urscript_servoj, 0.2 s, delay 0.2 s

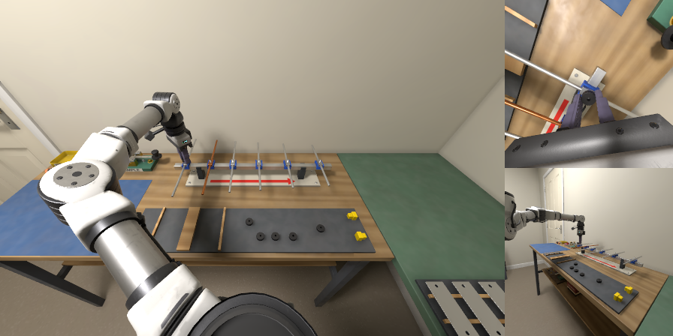R joints -58 104 98 66 74 88 -140, 818 268 913, 1 -1 -100, 73 68 0, 25. Torso joints 569. Base. Head 0 42. Camera 254 0 1368, 74 0 -67, 0 -100 0
servoj([-1.0150, 1.8158, 1.7020, 1.1513, 1.2838, 1.5443, -2.4408])
rq_move(198)
set_torso([0.569])
set_base([0.000, 0.000, 0.0000])
set_head([0.0015, 0.7313])

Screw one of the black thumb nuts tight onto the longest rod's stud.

servoj([-1.0135, 1.8023, 1.6829, 1.1428, 1.3021, 1.5615, -2.1236])
rq_move(217)
